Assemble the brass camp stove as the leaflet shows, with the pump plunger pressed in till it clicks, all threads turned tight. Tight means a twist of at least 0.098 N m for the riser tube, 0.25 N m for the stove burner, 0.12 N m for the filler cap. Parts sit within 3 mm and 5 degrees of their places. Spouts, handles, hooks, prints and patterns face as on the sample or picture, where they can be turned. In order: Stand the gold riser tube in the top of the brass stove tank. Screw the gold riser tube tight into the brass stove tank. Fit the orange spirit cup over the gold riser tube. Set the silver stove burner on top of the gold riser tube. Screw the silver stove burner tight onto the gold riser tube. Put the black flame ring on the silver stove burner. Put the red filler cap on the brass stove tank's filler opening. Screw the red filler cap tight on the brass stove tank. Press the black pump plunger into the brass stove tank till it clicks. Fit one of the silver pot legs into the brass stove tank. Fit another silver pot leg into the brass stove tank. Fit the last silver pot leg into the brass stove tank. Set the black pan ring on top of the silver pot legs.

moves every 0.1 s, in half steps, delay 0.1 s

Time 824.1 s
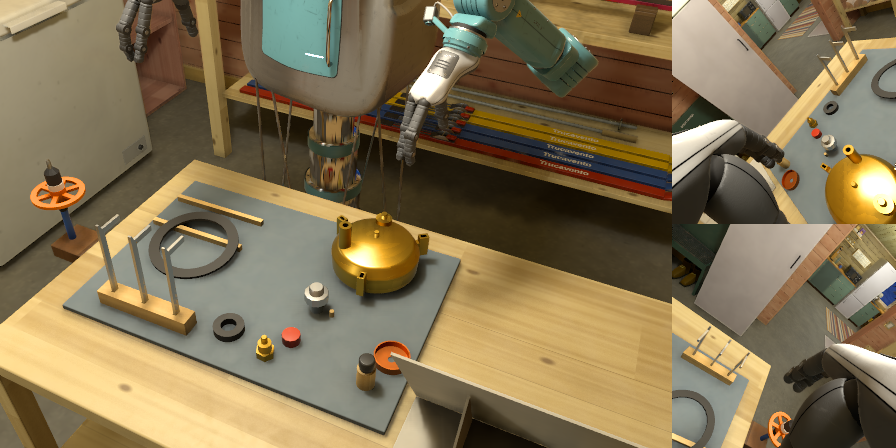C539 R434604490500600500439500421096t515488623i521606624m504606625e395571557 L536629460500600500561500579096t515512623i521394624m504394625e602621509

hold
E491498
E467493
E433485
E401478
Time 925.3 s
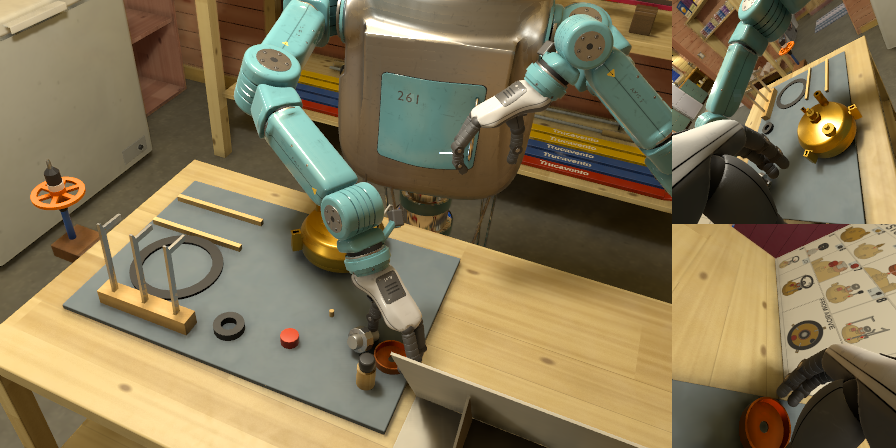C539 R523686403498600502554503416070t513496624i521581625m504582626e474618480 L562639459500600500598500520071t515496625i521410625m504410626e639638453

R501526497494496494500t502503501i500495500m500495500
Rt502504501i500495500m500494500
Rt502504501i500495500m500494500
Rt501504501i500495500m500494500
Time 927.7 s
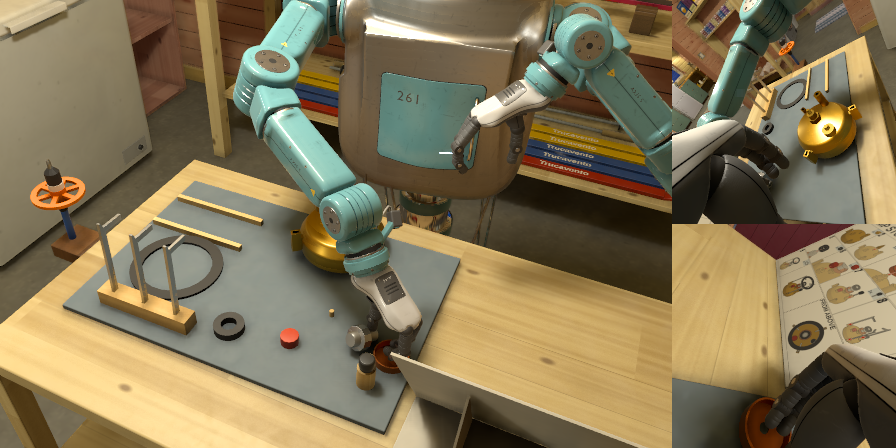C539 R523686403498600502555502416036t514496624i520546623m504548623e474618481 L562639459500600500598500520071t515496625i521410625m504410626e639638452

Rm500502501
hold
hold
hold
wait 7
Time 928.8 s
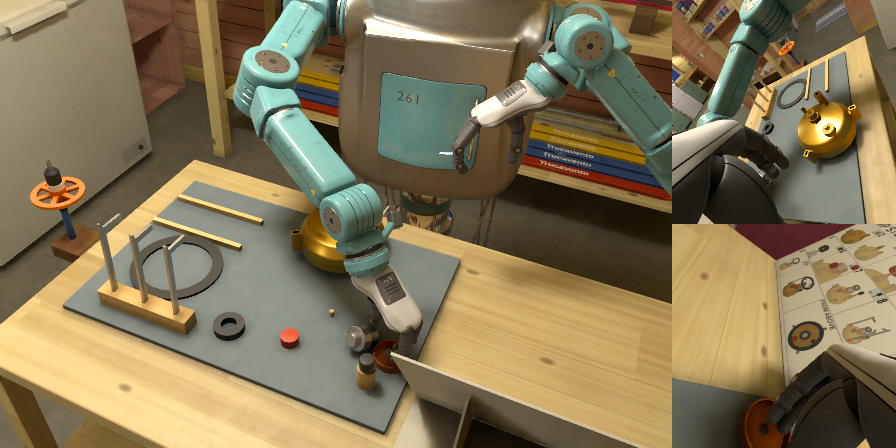C539 R523686403498600502555502416039t514496624i520549623m505550624e474618481 L562639459500600500598500520071t515496625i521410625m504410626e639638452

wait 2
R497514499
R495500503
R488476515495502496500
R481450529t501508501i500499500m500499500
R475426545499504498500t500508500i500496500m500498500e440430529
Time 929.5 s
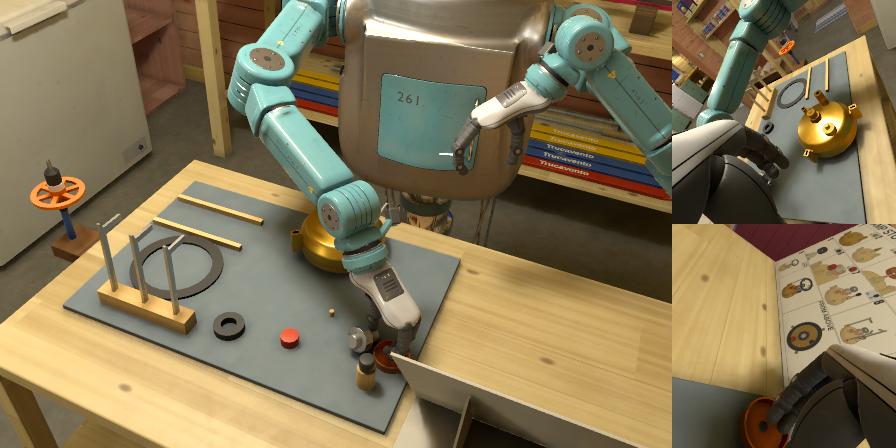C539 R521683405499600501554501416031t515504625i520549623m505550624e467613483 L562639458500600500598500520071t515496625i521410625m504410626e639638452

R471416555500504500500t500508500i500495500m500497500e440422537
R472416564500504500500t500505499i501502501m500501501e440424544
R472422571500504500500t500508499e442430550
R476428580502506499500t500511500
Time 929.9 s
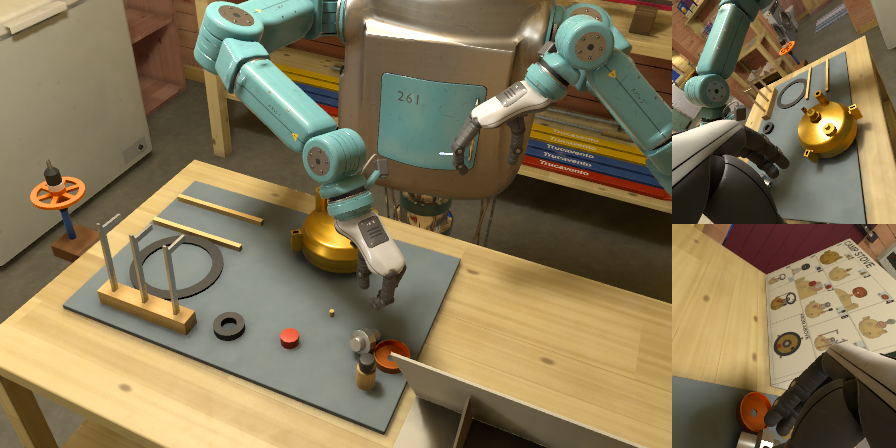C539 R516666417500600499552500415021t515512625i521547624m505549625e455597491 L562639459500600500598500520071t515496625i521410625m504410626e639638452

R480434587502506499500t500512500
R484444592503506501500t500510500
R485452598503508501500t500510500
R487464601503508501500t500508500e461462564
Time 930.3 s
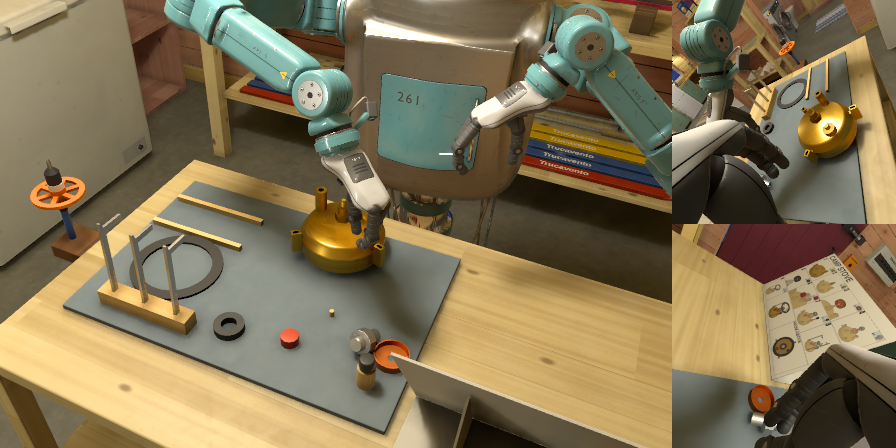C539 R511651438500600500547500412008t516525624i521546624m505550625e444587504 L562639459500600500598500520071t515496625i521410625m504410626e639638452

R486476600500508500500t500508500e465468563
R486496585501508502500t500507500e468488550
R488516570503506501500t500507500e474506534
R492538550503506501500t499506500e481518515
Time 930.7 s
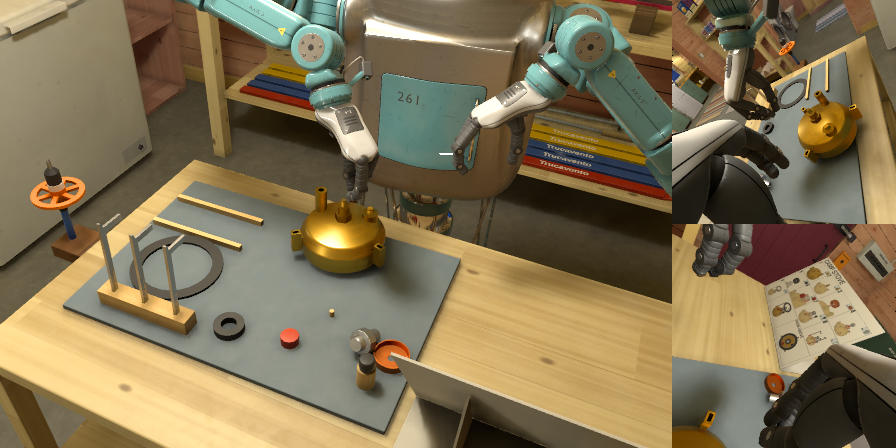C539 R509650457500600500542500409000t516534625i521546624m505550625e437584515 L562639459500600500598500520071t515496625i521410625m504410626e639638452

R496552538t500507500e489520502
R498548523t500507499
R499534513500502500500i500502501
Rt500506498i500501500m500499500
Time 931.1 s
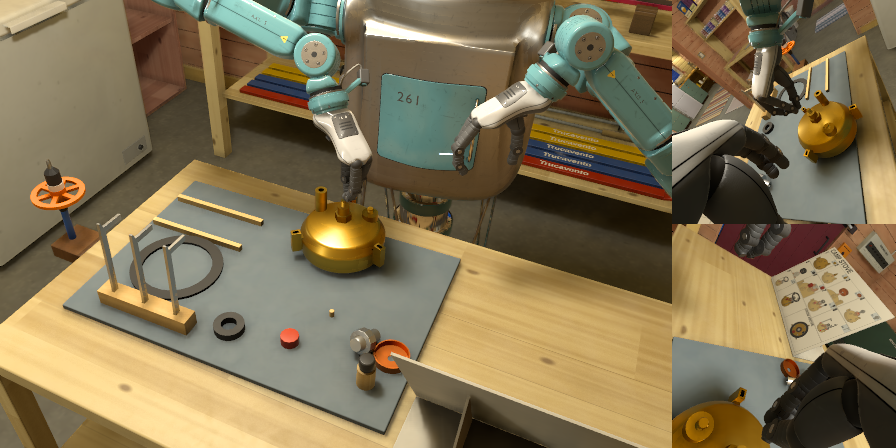C539 R508658462500600500541500409000t515538625i521548625m505550625e435588515 L562639459500600500598500520071t515496625i521410625m504410626e639638452

R500506500i500499499
Ri500498499
hold
hold
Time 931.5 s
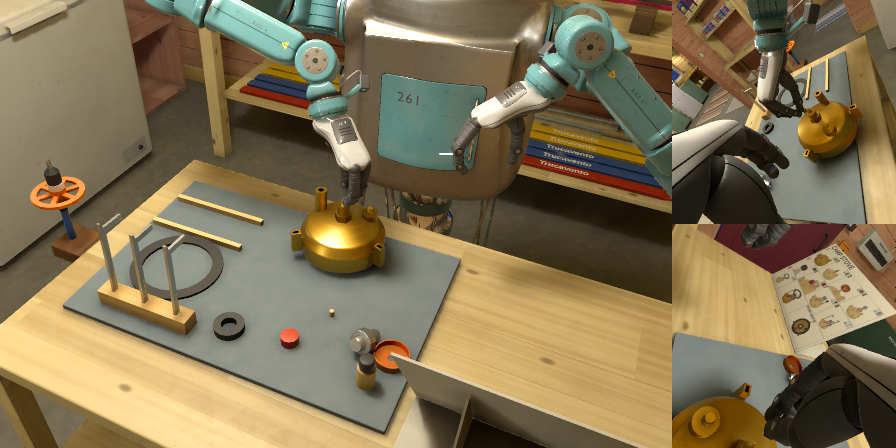C539 R508660462500600500540500408000t515540624i521550625m504550625e435589515 L562639459500600500598500520071t515496625i521410625m504410626e639638452

R502494492t500499500i500502500m499504500
R504488481t500483502i501519503m499521503
R510488457t500465502i501537502m499539502
R515492435500502500500t500461500i499537501m500540500
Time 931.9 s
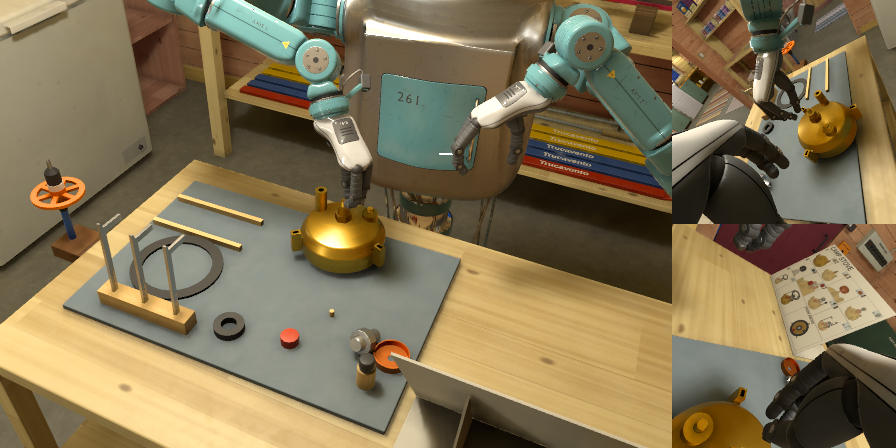C539 R509658458500600500540500408027t515526626i522567628m503568628e437587513 L562639459500600500598500520071t515496625i521410625m504410626e639638452

R521506415500506500500i499527497
R528518403500510500500i499514497m501513497e556510432
R529530402500512500500e559514433
R529536402498512501500e563522435
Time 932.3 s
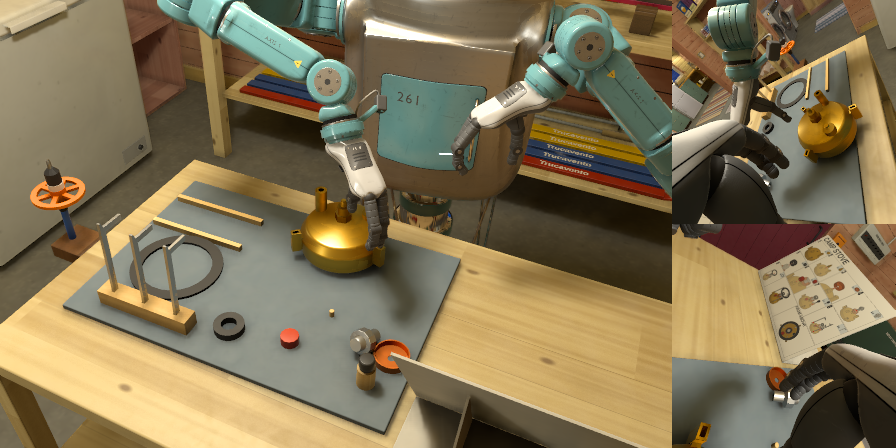C539 R515662436500600501533501406082t515498625i521595625m504596625e448589500 L562639459500600500598500520071t515496625i521410625m504410626e639638452

R526542404497514499500e562534438
R523548404499516498500e564546441
R521552405499518498500e568548446
R520554410498520501500
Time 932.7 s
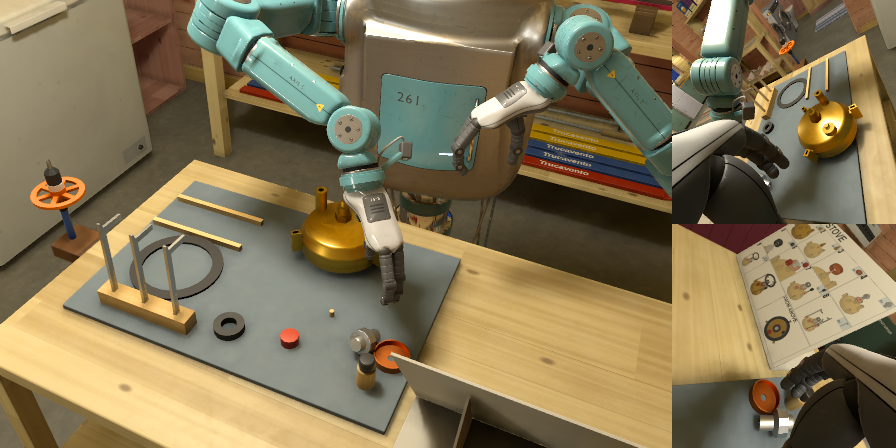C539 R520670419500600501524501403083t515498625i521595625m504596625e462597487 L562639459500600500598500520071t515496625i521410625m504410626e639638452

R515552421498522501500
R508546432497522499500
R503534453497518499500
R500522471498512501500
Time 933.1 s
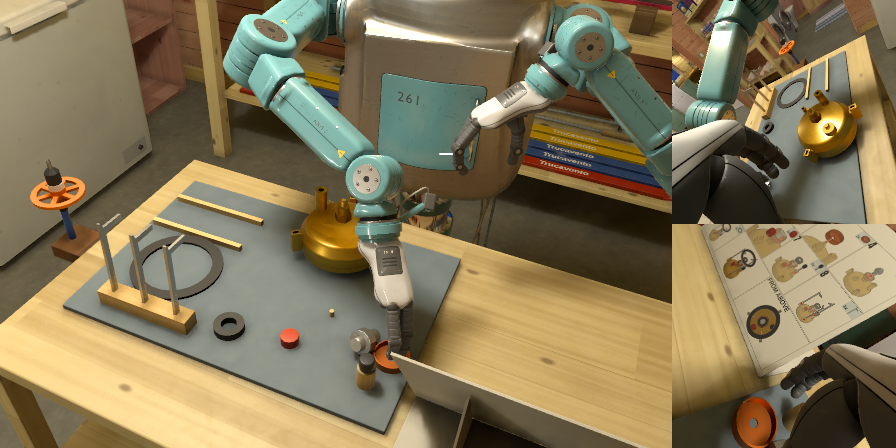C539 R522680405500600501509501400083t515498625i521595625m504596625e474607481 L562639459500600500598500520071t515496625i521410625m504410626e639638452

R500510488498506501500
R498504497
hold
hold
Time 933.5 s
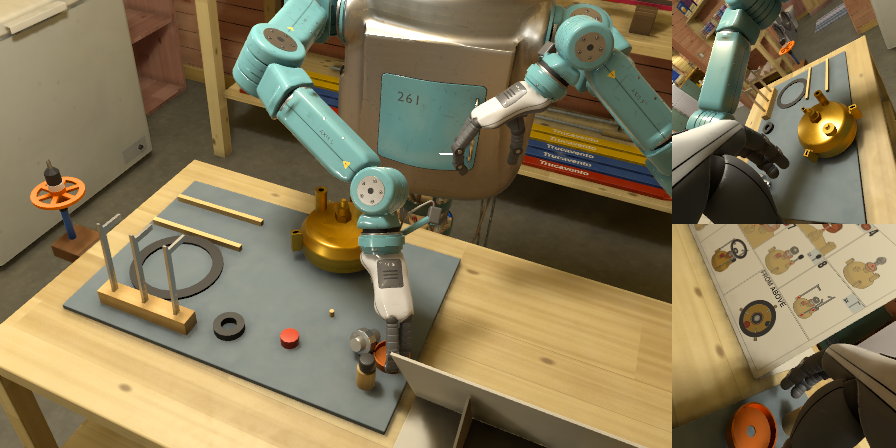C539 R522681403500600500507500400083t515498625i521595625m504596625e475608480 L562639459500600500598500520071t515496625i521410625m504410626e639638452

hold
R504512499t500504499i500494500m500494500
R507524500
R507532500t500504500i500494500
R504534499t500506500i500494500m500495500
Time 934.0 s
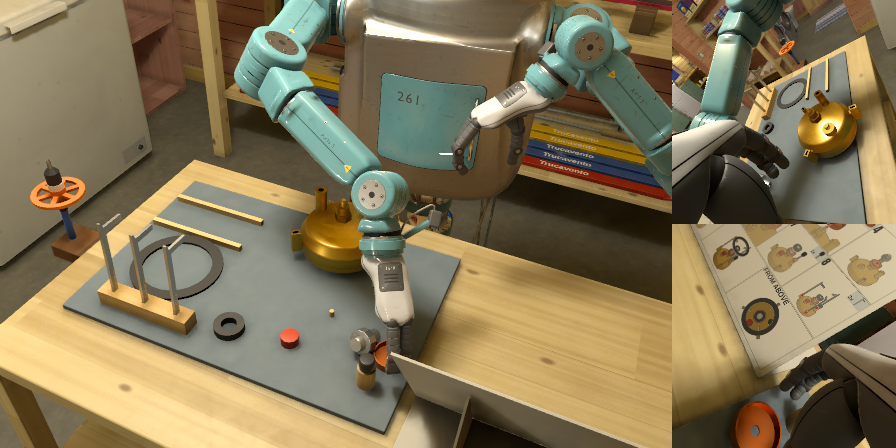C539 R523684403500600500507500400074t515501624i521590625m504591625e477611480 L562639459500600500598500520071t515496625i521410625m504410626e639638452

R502528499500502500500t500507500i500494500m500495500
R500520500500504500500t500505500i500494500m500495500
R500510500t500505500i500494500m500495500
R501504502500498500500t500505500i500495500m500495500e494512502
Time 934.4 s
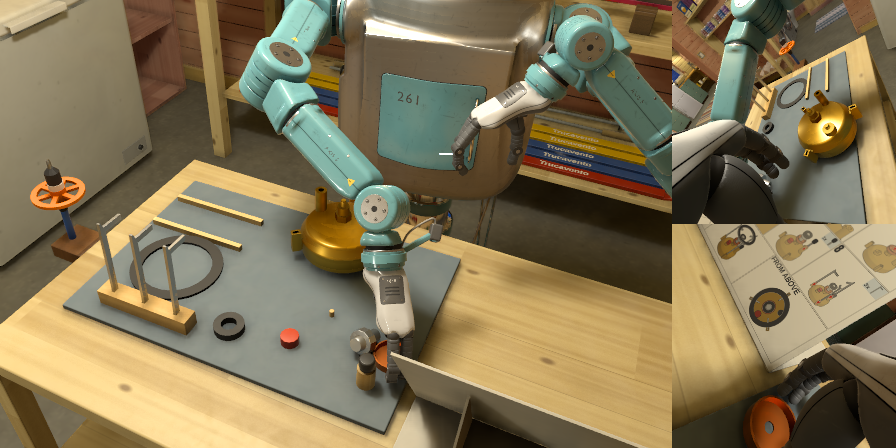C539 R523689403500600500505500400062t515508624i521583625m504586625e478614479 L562639459500600500598500520071t515496625i521410625m504410626e639638452

R500500500500500500500t500505500i500495500m500495500
Rt500505500i500495500m500495500
Rt500500501i500495500m500495500
R500500500500498500500i500501500m500495500
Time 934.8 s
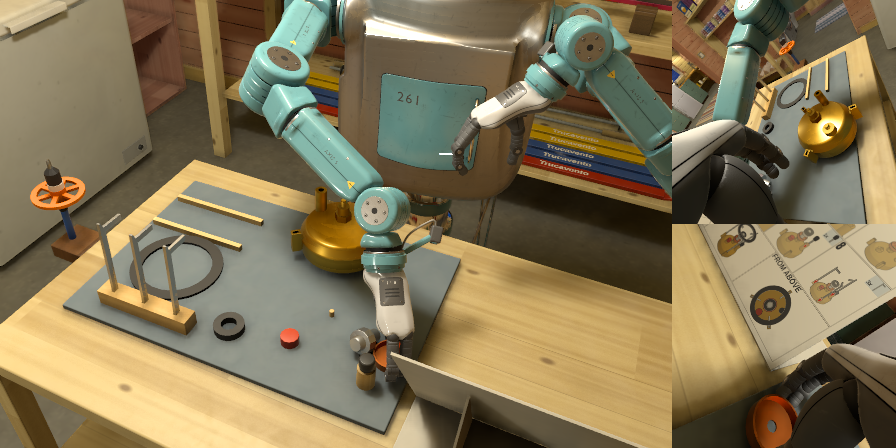C539 R523690403500600500505500400053t515512624i521579625m504580625e477615480 L562639459500600500598500520071t515496625i521410625m504410626e639638452

Rm500495500
R500500500500498500500t500499499i500499500m500501500
Rt500506499i500495500m500499500
Rt501514498i500490499m500497499
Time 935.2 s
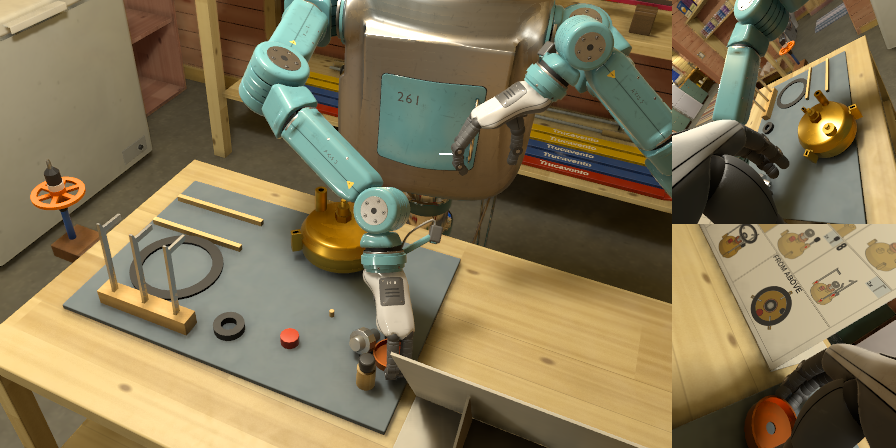C539 R523689403500600500506500400054t515509625i521578625m504577625e477615480 L562639459500600500598500520071t515496625i521410625m504410626e639638452

Rt501518498i500489498m500495499
hold
Rt501518498i499487498m500492499
Ri499487498
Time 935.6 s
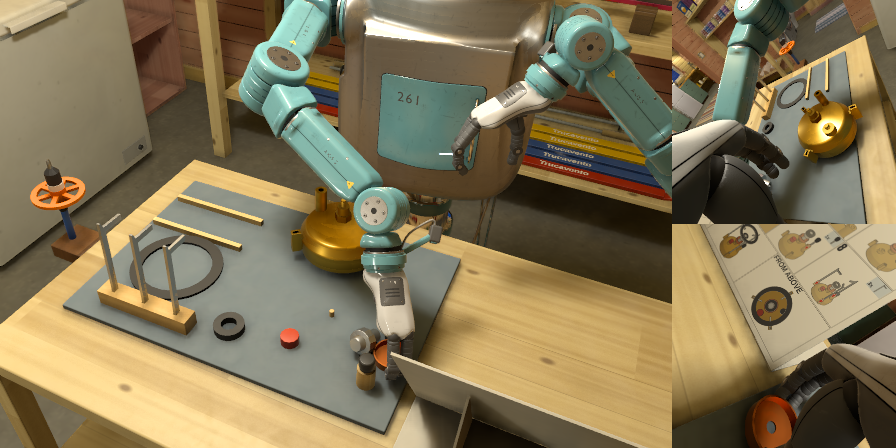C539 R523690403500600500506500400050t515512624i522576625m504577625e477615480 L562639459500600500598500520071t515496625i521410625m504410626e639638452

R501500502
hold
hold
hold
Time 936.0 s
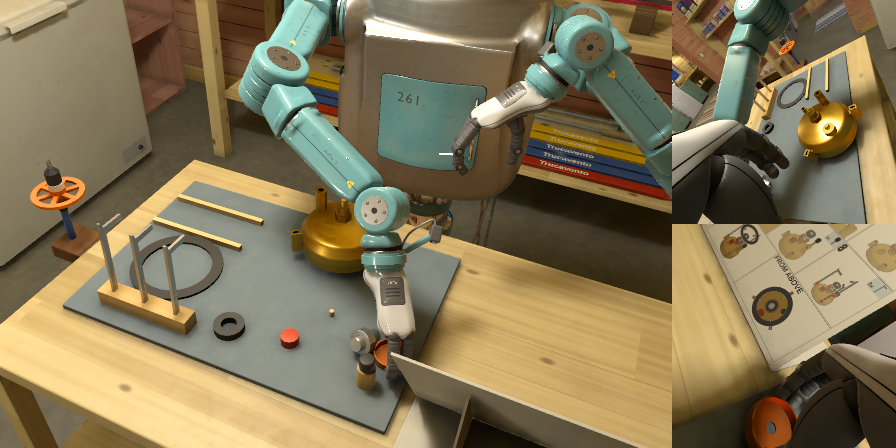C539 R523690403500600500506500400049t515511624i521576625m504576625e477615480 L562639459500600500598500520071t515496625i521410625m504410626e639638452

R500488500
R501476502
R506454506500498500500
R510434512500496500500
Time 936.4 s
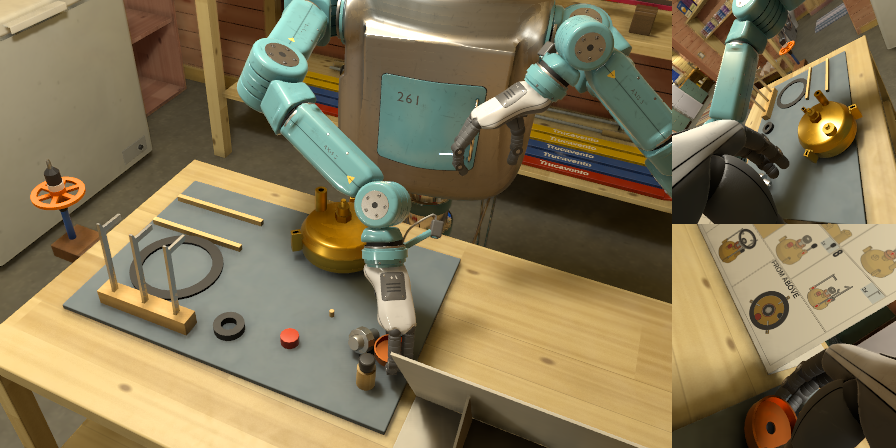C539 R524683404500600500507500400049t515511624i521576625m504576625e476612480 L562639459500600500598500520071t515496625i521410625m504410626e639638452

R505418526500494500500
R493412540500494500500e458432523
R478416555500496500500
R467426567500496500500
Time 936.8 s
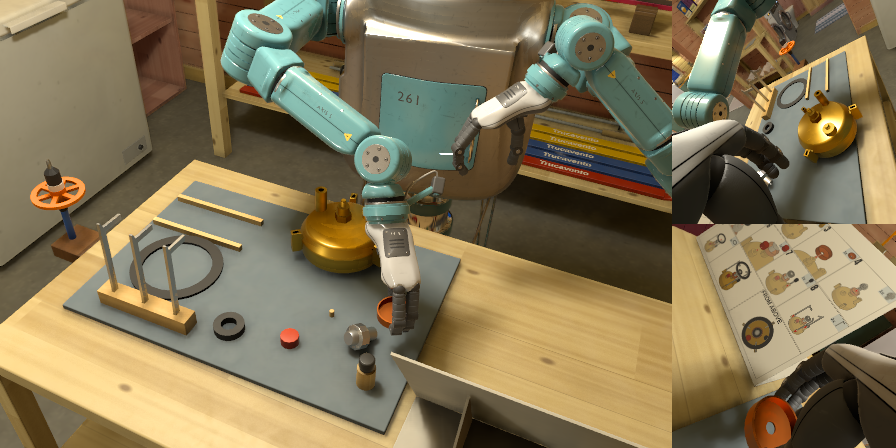C539 R522665413500600499511499401049t515511624i521576625m504576625e468600484 L562639459500600500598500520071t515496625i521410625m504410626e639638453

R459440577502494499500
R455450584502494499500
R456460591503494501500e431462559
R460468596503494501500e436466563
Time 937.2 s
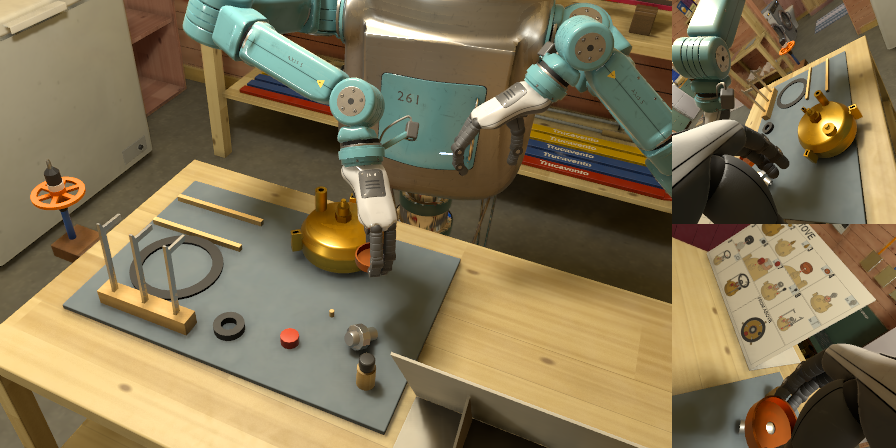C539 R514656429500600499515499401049t515511624i521576625m504576625e452591495 L562639459500600500598500520071t515496625i521410625m504410626e639638453

R466480598503494501500e441476563 L500500500
R470490601503494501500e445486562
R477500604500494500500
R484512604502492499500
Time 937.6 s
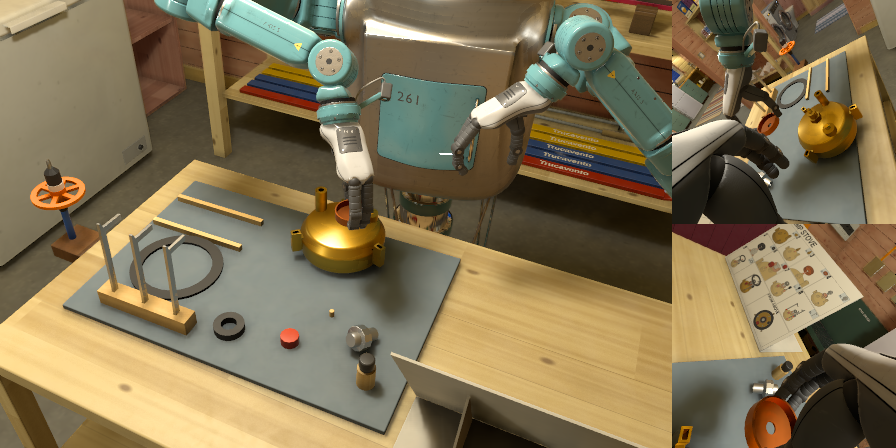C539 R508653450500600499519499402049t515511624i521576625m504576625e440588509 L562639459500600500598500520071t515496625i521410625m504410626e639638452

R491522592503492501500
R495530573503494501500
R499530546
R499524524
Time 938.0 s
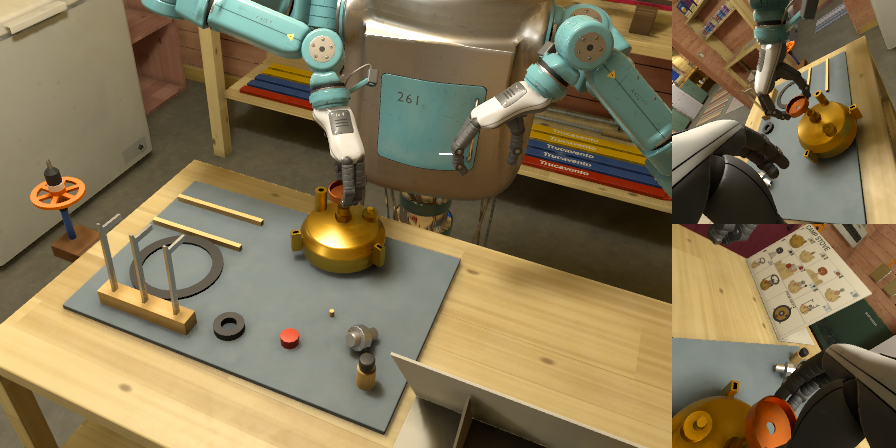C539 R506659466500600500523500403049t515511624i521576625m504576625e434591515 L562639459500600500598500520071t515496625i521410625m504410626e639638452

R499514510
hold
hold
hold
R500502500499498503500
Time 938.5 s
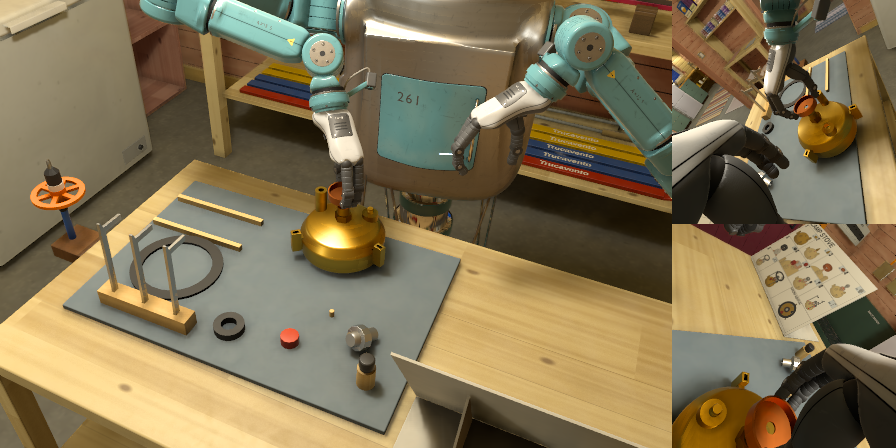C539 R506660466500600500523500403049t515511624i521576625m504576625e434592515 L562639459500600500598500520071t515496625i521410625m504410626e639638452

R500506500498498504500
R500508500498500504500e507494493
R500510500
R500508500
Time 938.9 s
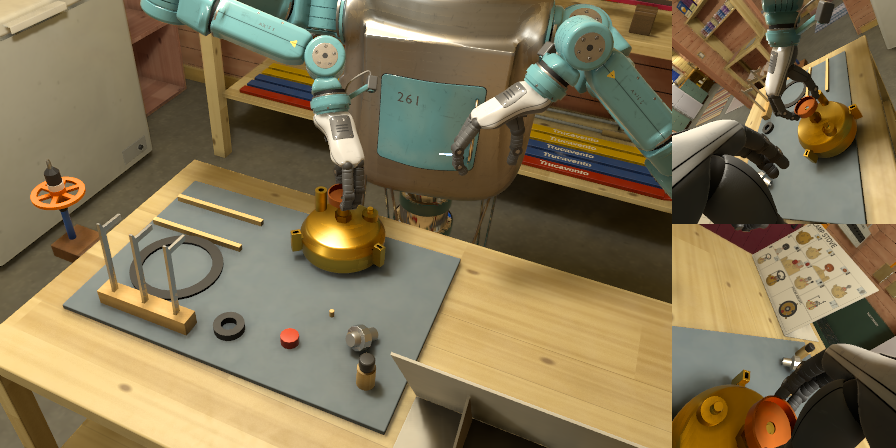C539 R506662466498600499524500403049t515511624i521576625m504576625e435592514 L562639459500600500598500520071t515496625i521410625m504410626e638638452

R500510500
R500516500
R500518500
R500512500
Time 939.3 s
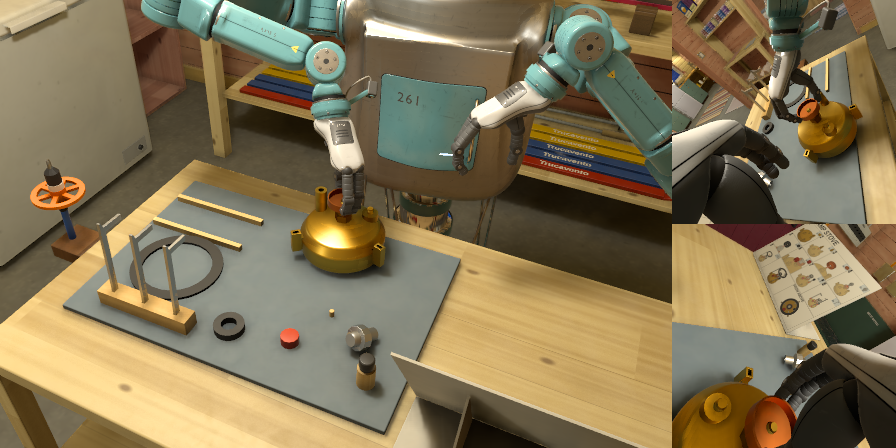C539 R506665466498600499524500403049t515511624i521576625m504576625e435594513 L562639459500600500598500520071t515496625i521410625m504410626e638638452

hold
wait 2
R500502500500502500500t501510499i500494499m500497499
R500502500500504500500t500501500i500499500m500499500
Rt500499500i500501500m500501500
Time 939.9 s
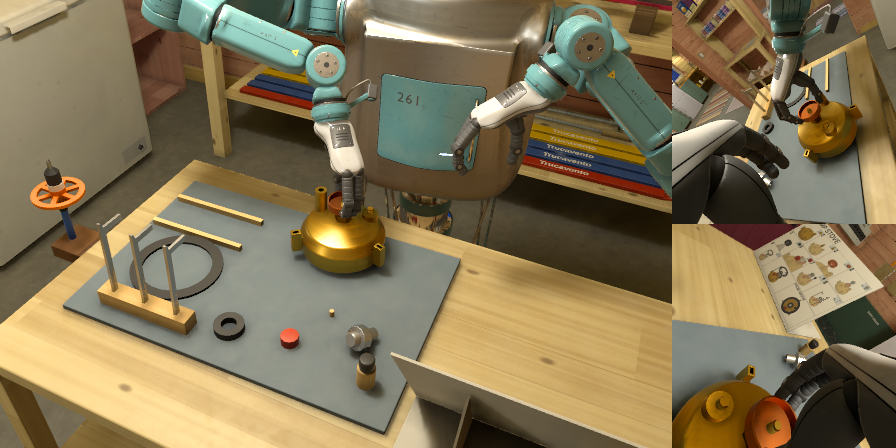C539 R506665466498600499523500403050t515511624i521576625m504576625e435594512 L562639459500600500598500520071t515496625i521410625m504410626e638638452

R500500500500500500500t500499500i500502500m500502500
R500490500500496500500t500499500i500503500m500503500
R499480498t500498500i500503500m500503500
R501468494498496501500t500493500i500510500m500510500
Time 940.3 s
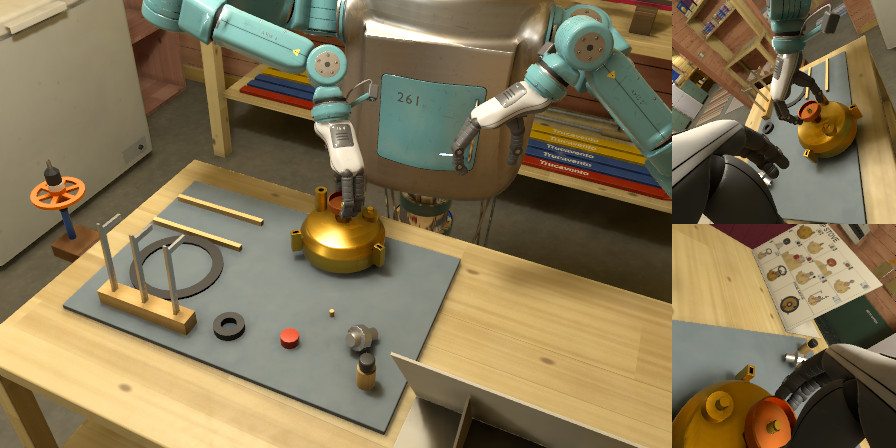C539 R506664466498600499523500403055t515509624i521578625m504578626e435593513 L562639459500600500598500520071t515496625i521410625m504410626e638638452

R503460486499496503500t500495500
R505464468497492507500t500498500
R508474447498486511500i500502500
R512492427497482514500e535480463
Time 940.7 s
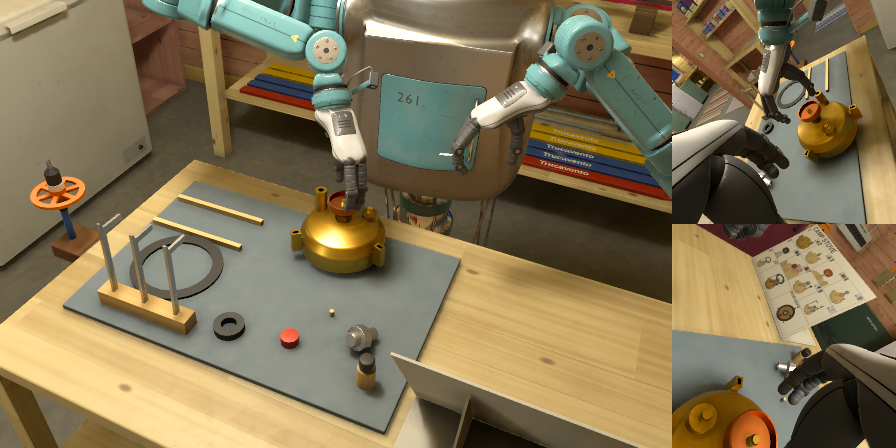C539 R507656460493600497530500404068t515505624i521588625m504587626e437589512 L562639459500600500598500520071t515496625i521410625m504410626e638638452

R513510413495478515500t500501500e542496451
R514528407493478514500e543512446
R514542407493480514500e542524444
R516550411492482513500e545530444
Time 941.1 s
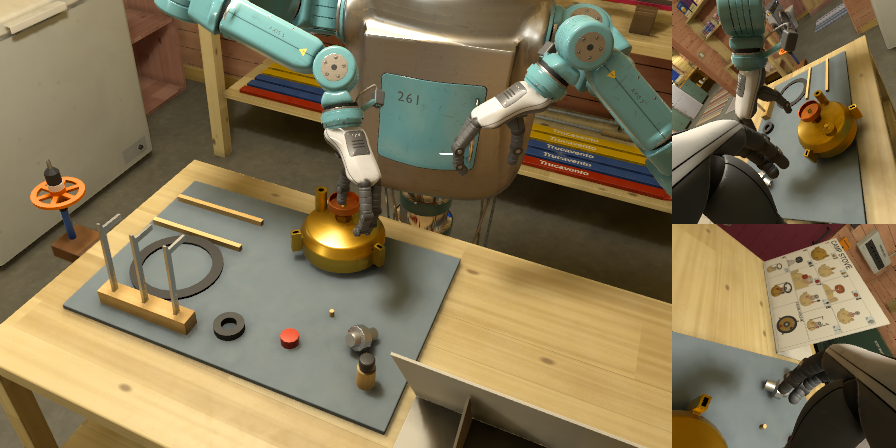C539 R509661441483598492544500410067t515505624i521588625m504588626e446590501 L562639459500600500598500520071t515496625i521410625m504410626e639638453

R520554413492482513500e548532445
R519558416492482513500e551536450
R519558419492482510500
R516554430492484510500
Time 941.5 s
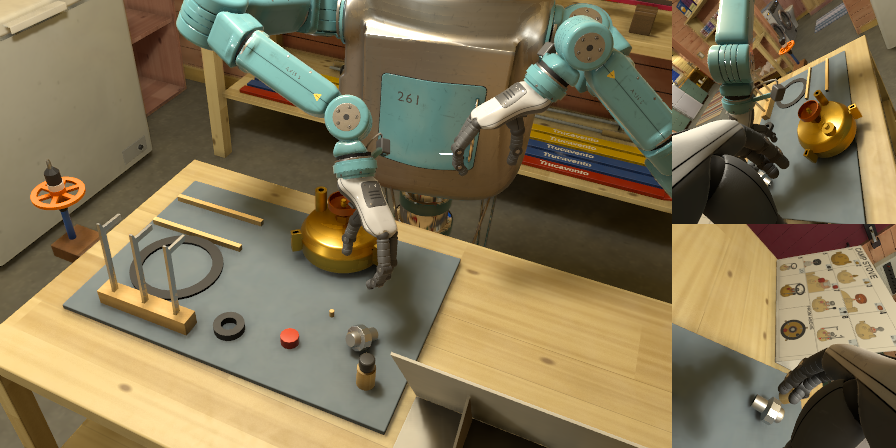C539 R513671425476596486554501416067t515505624i521588625m504588626e457597490 L562639459500600500598500520071t515496625i521410625m504410626e639638453

R514550445493486507500
R510536460494490506500
R505522475
R502510489498498501500
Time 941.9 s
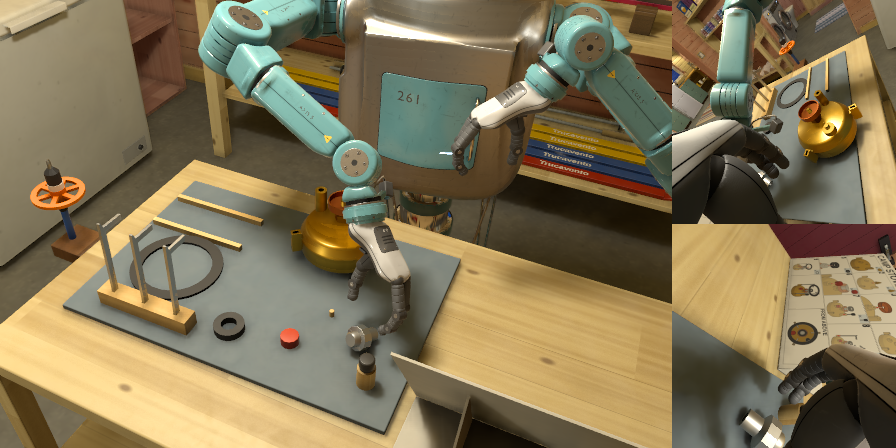C539 R515679414473594480561501421067t515505624i521588625m504588626e464603485 L562639459500600500598500520071t515496625i521410625m504410626e639638453

hold
hold
hold
R498512501t501503500i500497500m500497500
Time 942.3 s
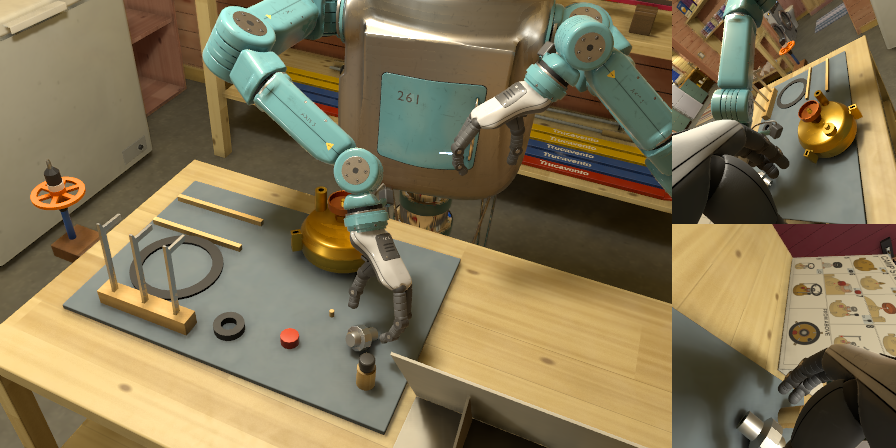C539 R515680413473594479561500421067t515505624i521588625m504588626e464604485 L562639459500600500598500520071t515496625i521410625m504410626e639638453

R498524501t501506500i500495500m500495500
R497534499
R499534498t500505500i500495500m500495500
R500528500t500505500i500495500m500495500
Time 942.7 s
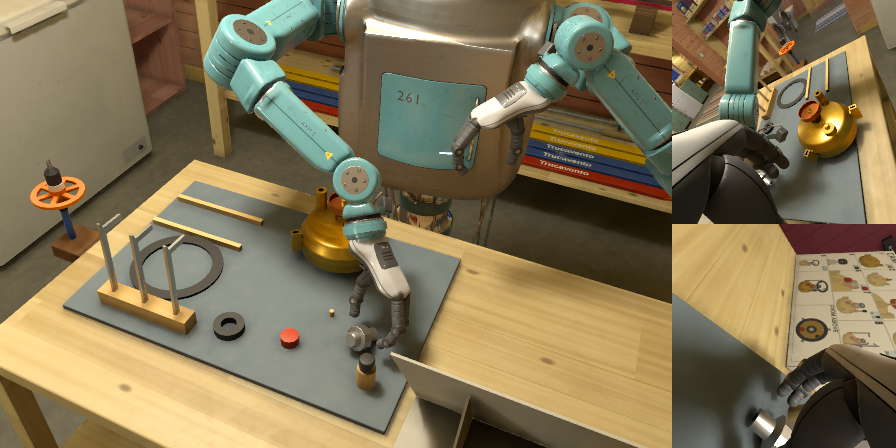C539 R515686413473594480561500421057t515511624i521583625m504583626e464608485 L562639459500600500598500520071t515496625i521410625m504410626e639638453

R501518502i500495500m500495500
R500510500498502501500t500504500i500495500m500495500
R500504500497504499500t500504500i500495500m500494500
R500500500499500498500t500504500i500495500m500494500
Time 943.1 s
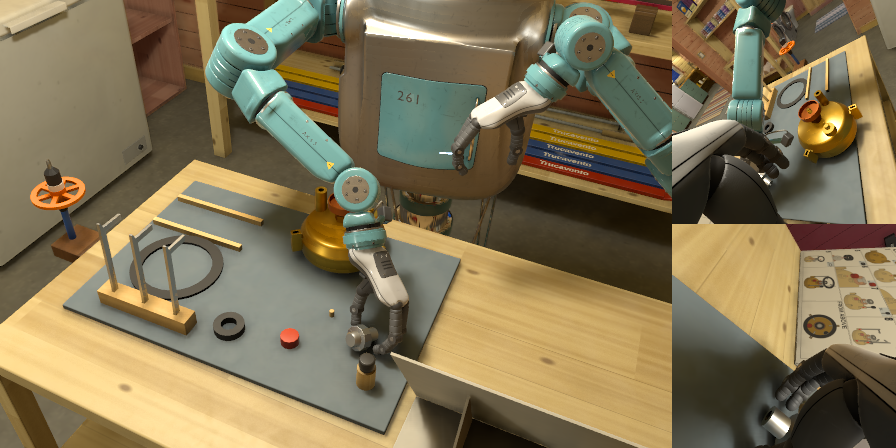C539 R515689413473594479560499420044t515516624i521576625m504575626e464611484 L562639459500600500598500520071t515496625i521410625m504410626e639638453

R500500500500498500500t500504500i500495500m500494500
R500500500500500500500t500504500i500495500m500494500
R500500500500502500500t500504500i500495500m500494500
Rt500504500i500495500m500494500
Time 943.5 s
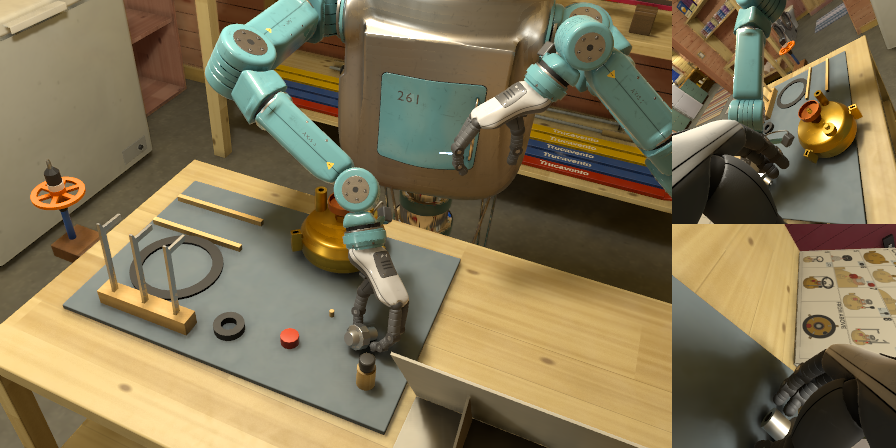C539 R515689413473594479560499420033t516521624i521570625m504568626e464611484 L562639459500600500598500520071t515496625i521410625m504410626e639638453

R500500500501498502500t500504500i500495500m500494500e503492498
R500500500500500500500t500504500i500495500m500494500e503492498
Rt500504500i500495500m500494500
R500500500500500500500t499504500i500494500m500494500
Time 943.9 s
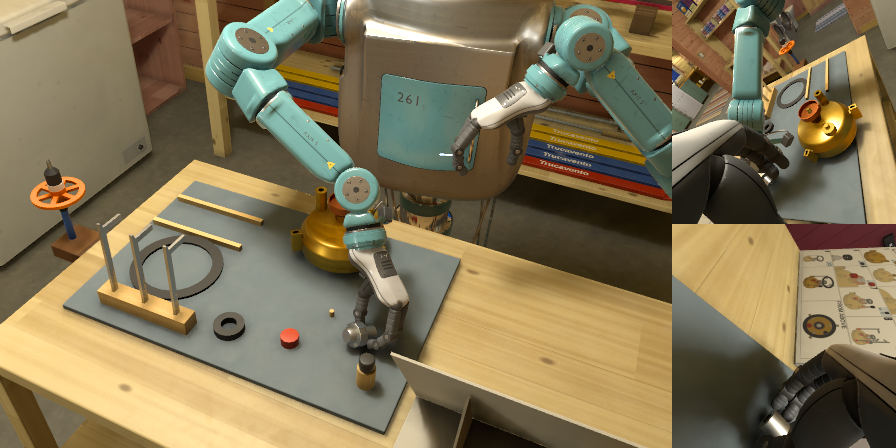C539 R515689413473594479560499420022t516525624i521564626m504561626e464610484 L562639459500600500598500520071t515496625i521410625m504410626e638638452

R500500500501498502500t499504500i500494500m500494500
R500500500t500505500i500494500m500494499
R500500500500498500500t500501500i500498500m500498499
Rt501510498i500494498m500497498
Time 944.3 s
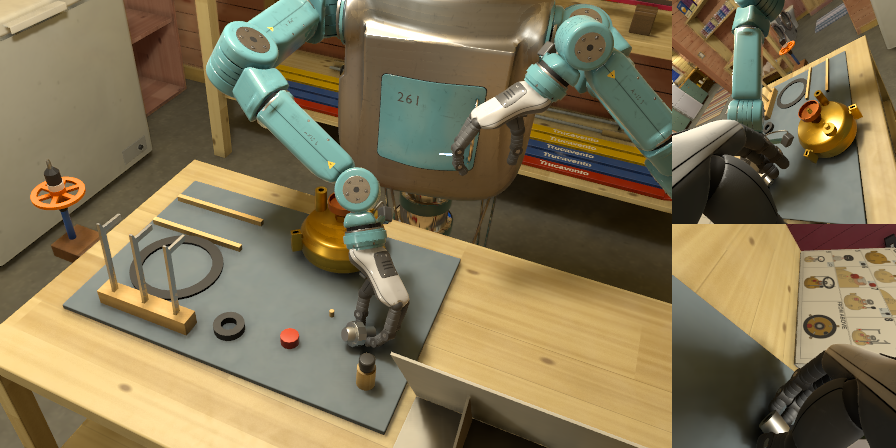C539 R515689413473594479561500421019t515525625i521560626m504557626e464609484 L562639459500600500598500520071t515496625i521410625m504410626e638638452

Rt502519494i499489495m500495497
Rt502526491i499485493m500492496
R500494500t502524492i499486494 L499496498t500497500i500505500m500505500
R500484500t502524492i499485494m501491496 L496486498
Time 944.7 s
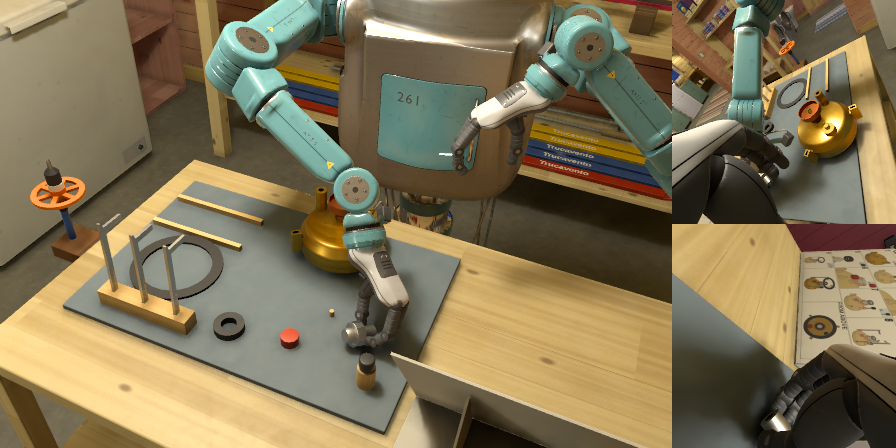C539 R515688413473594479561500421014t516529624i521559625m504557625e464609484 L561638458500600500598500520068t515495625i521412625m504412626e638638452

R504466502495494508500 L490470495502502499500m500505500e486470485
R513448506488482518500i499485495 L481452489503502498500t500497500i500503500m500503500e480446477
R522432512480470528500e497466507 L471438474503502498500t500497500e464438474
R528424517472460535500e494466509 L460434457504504495500e454432473
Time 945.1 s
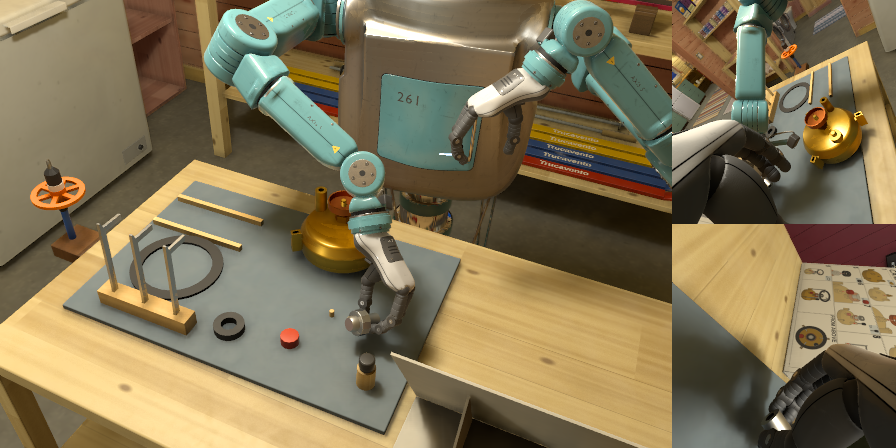C539 R517679414466588468570501429014t516529624i521558625m505557625e464603485 L558630456501600502598498519062t515493625i521416625m504416626e633629448

R530422521466456536500e495460510 L450440442506506494500t500501500e451432477
R531426523461456535500e496458512 L444454429507506493500t500496500i500504500m500502500
R531430522459456532500 L440468422507504496500t500499500i500501500m500501500
R529432522458456527500 L435484418507504496500t500497500i500502500m500502500
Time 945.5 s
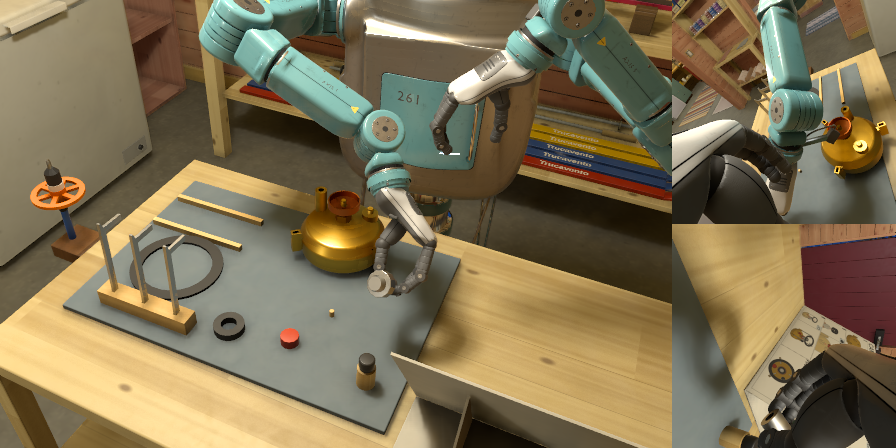C539 R524662417462565434589505454014t516529624i521558625m505557625e462595488 L547619442506600507599493515057t515490625i521419625m504417626e621616444

R526436521455456522500 L435500418506504494500t500499500i500498500m500499500
R525436517453456519500 L435512418505506492500
R524440515455458515500 L442524426506506494500
R519448514459464510500 L454532437504504495500
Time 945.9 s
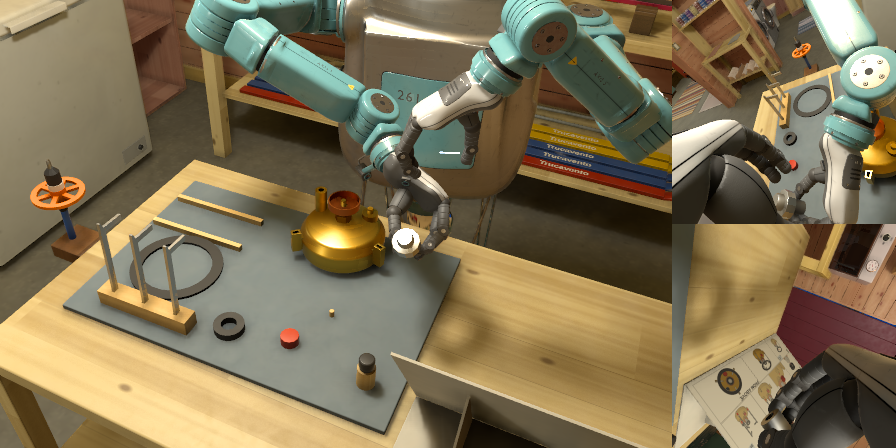C539 R530646420482531406598509484014t516529624i521558625m505557625e456595492 L532622424512598513599486510058t515489625i521417625m504417626e605611443

R514464510467472507500e471518514 L468534451502502496500
R508476505476480504500 L480526470e479494501
R504486502487488502500 L490516485
R501492502496496501500 L498504494
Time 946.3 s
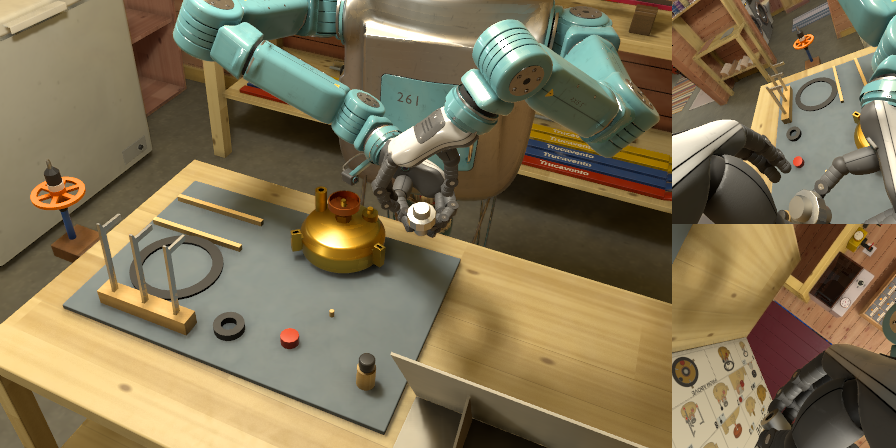C539 R532641421494516402599509495014t516529624i521558625m505557625e450598494 L529626418514598514598485509058t515489625i521417625m504416626e599610444

L499502498500500500500
hold
hold
L506508501509502503500t500498500i500503500m500503500
